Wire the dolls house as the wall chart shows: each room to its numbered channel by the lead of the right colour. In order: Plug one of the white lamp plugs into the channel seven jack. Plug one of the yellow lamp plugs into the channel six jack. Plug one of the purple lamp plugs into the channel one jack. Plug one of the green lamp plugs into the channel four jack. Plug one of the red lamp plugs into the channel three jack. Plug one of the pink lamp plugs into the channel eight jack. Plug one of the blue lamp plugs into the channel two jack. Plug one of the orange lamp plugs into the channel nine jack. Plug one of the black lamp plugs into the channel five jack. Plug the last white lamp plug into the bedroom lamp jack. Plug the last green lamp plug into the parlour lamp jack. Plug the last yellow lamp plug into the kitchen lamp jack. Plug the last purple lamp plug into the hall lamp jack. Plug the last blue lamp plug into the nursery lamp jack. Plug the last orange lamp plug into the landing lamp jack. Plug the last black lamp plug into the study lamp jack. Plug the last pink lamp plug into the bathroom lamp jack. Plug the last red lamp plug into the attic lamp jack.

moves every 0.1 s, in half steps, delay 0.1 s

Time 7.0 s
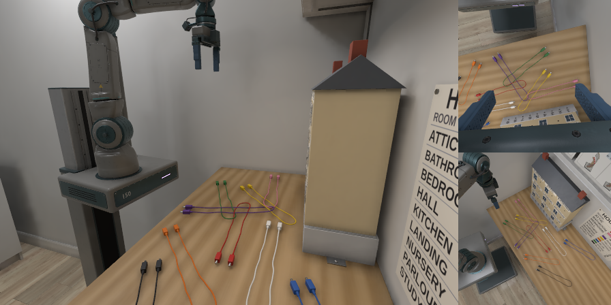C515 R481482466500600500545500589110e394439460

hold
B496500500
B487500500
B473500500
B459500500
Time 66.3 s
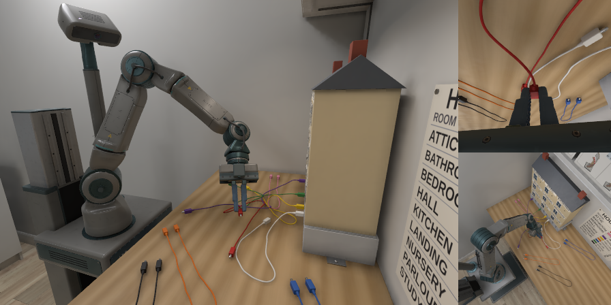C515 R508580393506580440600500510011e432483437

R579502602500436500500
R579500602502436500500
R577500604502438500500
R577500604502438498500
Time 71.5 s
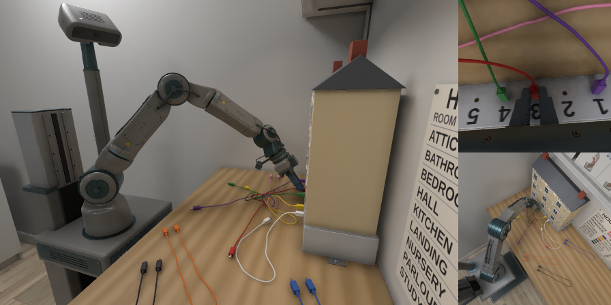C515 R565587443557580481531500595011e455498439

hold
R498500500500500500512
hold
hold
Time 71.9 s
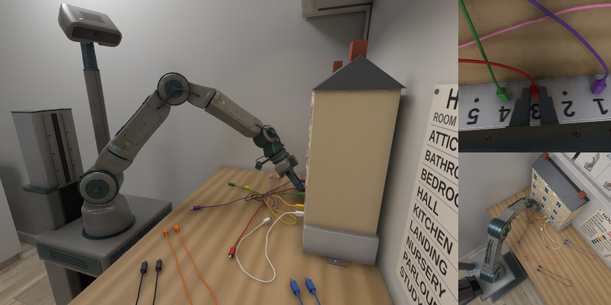C515 R565587442557580481531500595016e455498439

hold
R496496500
R484482503
R467464511
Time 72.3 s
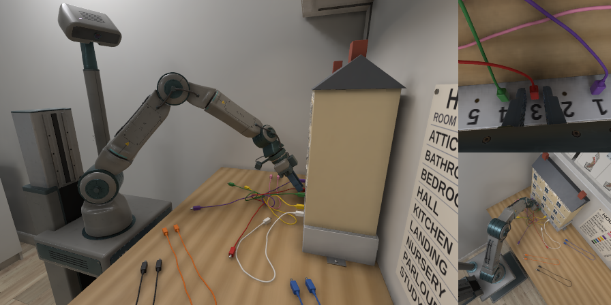C515 R564587443557580481531500595023e455498439

R436452522
R408450532500498500500
R391454540500490502500
R393462543501478506500
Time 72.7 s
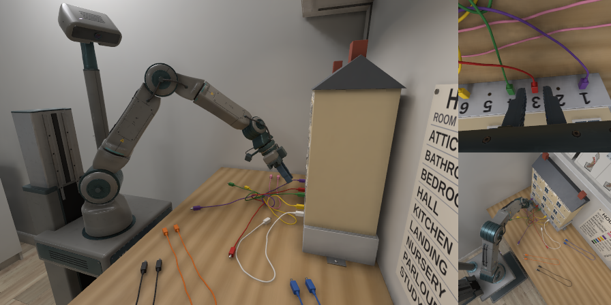C515 R552579447557580482531500595023e444490440

R418478545501462510500
R446494545501448512500
R462504543501440514500
R464504543501436514500
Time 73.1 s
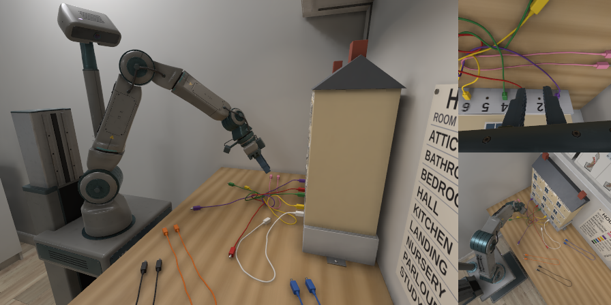C515 R535574456556583496507501600023e430482434

R464500543499436512500
R466500543497436512500
R472502543497436510500
R478502542497436508500
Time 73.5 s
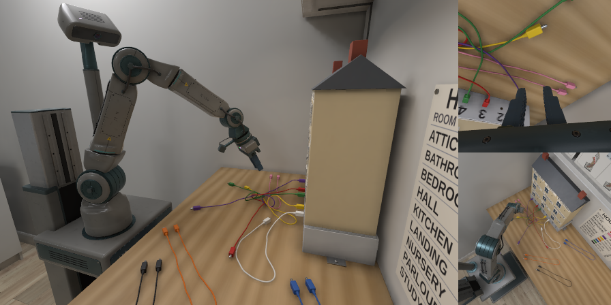C515 R527574465545588517463501593023e430481425

R488502541499436506500
R499500540498436504500
R517500539502436500500
R538500539506438497500
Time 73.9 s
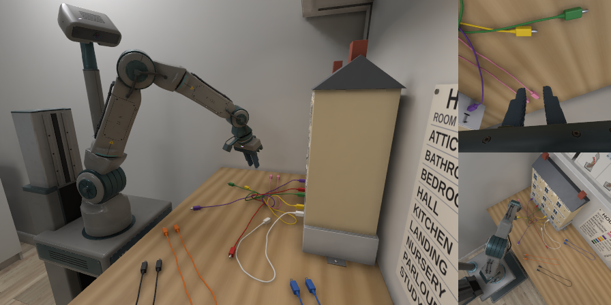C515 R525575473529590532426500568023e437485418

R569500536514442495500
R597502532519450492500
R609514525523462492500
R600526519521474492500
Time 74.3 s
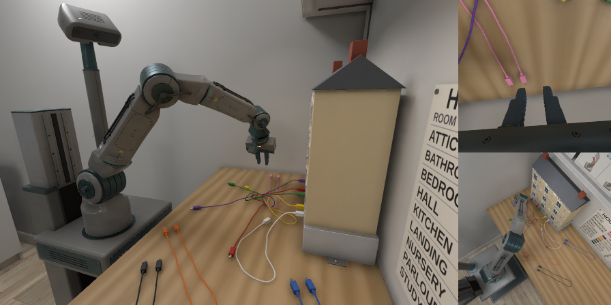C515 R538575481516586548405499532023e456498410

R567538510516486495500
R531542505
R506528501504500498500
hold
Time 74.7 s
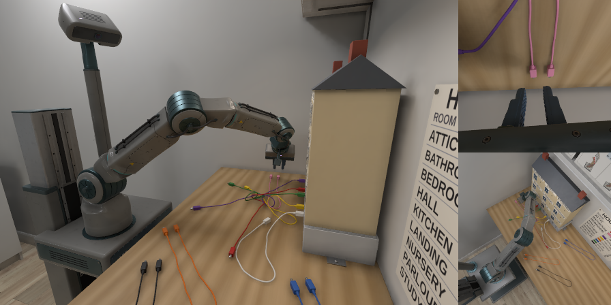C515 R552582483512580559402500520023e470515407

hold
hold
R501514506500502500496
R503528512500504500493
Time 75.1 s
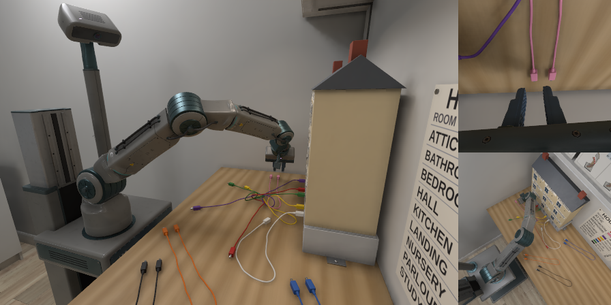C515 R552583483512580559402500520023e471515407

R504538518500504500500
R504536518500504500500
R504530518
R503524516
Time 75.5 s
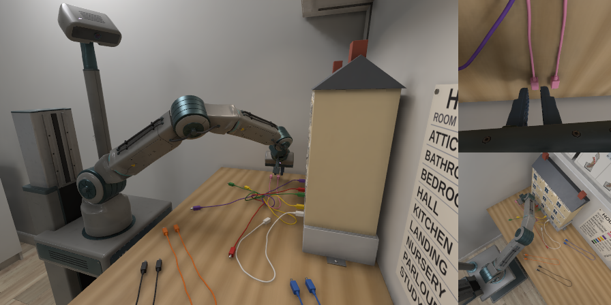C515 R553590486514580559403500523016e473518409

R503514510500502500500
hold
hold
R500498500500500500484
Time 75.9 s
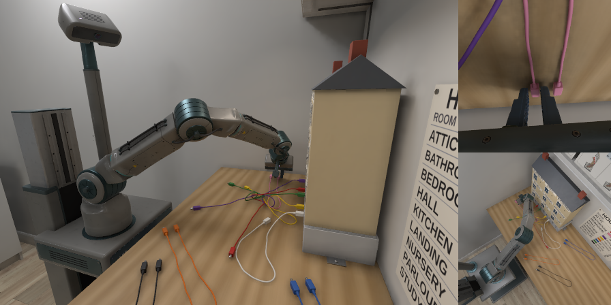C515 R553593489514580559403500524016e474519410

R500500500
hold
hold
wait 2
R498484496
